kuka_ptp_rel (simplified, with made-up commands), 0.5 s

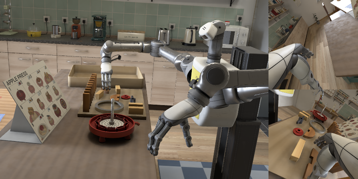R joints 59 86 -55 86 134 -84 -72, 554 -472 60, -10 3 -99, 7 100 3, 104, tips 8 -17 129, 25 119 131, 7 120 132, -11 120 128. L joints 75 145 -74 138 94 -51 38, 342 575 212, 0 0 -100, -94 -34 0, 104, tips 9 10 133, 25 -112 135, 6 -113 135, -11 -113 131. Torso joints 575. Camera 507 1340 625, -6 -95 -31, -100 4 6

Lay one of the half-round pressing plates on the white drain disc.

R: PTP_REL {A1 -1.01, A2 -0.73, A3 -1.57, A4 -0.18, A5 -0.21, A6 1.82, A7 -1.57}
L: PTP_REL {A1 0.00, A2 0.03, A3 -0.07, A4 0.01, A5 -0.03, A6 0.06, A7 -0.02}
